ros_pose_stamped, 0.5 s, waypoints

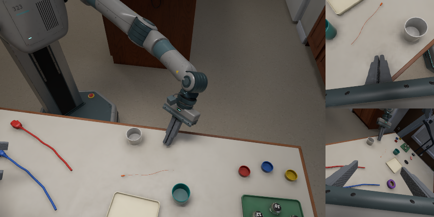R 591 -410 212, 49 73 -48, 86 -32 38, 128. L 822 32 18, 0 -51 -86, -100 0 0, 4. Camera 1122 -336 812, -42 47 -78, 75 67 0
right_pose: {position: {x: 0.5906, y: -0.4097, z: 0.2124}, orientation: {x: -0.649, y: -0.565, z: -0.492, w: 0.133}}
right_gripper: {position: 0.1280}
left_pose: {position: {x: 0.8224, y: 0.0319, z: 0.0179}, orientation: {x: 0.680, y: -0.684, z: 0.187, w: 0.185}}
left_gripper: {position: 0.0038}

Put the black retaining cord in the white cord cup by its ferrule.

right_pose: {position: {x: 0.5905, y: -0.4097, z: 0.2125}, orientation: {x: -0.648, y: -0.566, z: -0.492, w: 0.133}}
left_pose: {position: {x: 0.8031, y: 0.0159, z: 0.1843}, orientation: {x: 0.705, y: -0.661, z: 0.188, w: 0.177}}
left_gripper: {position: 0.0000}
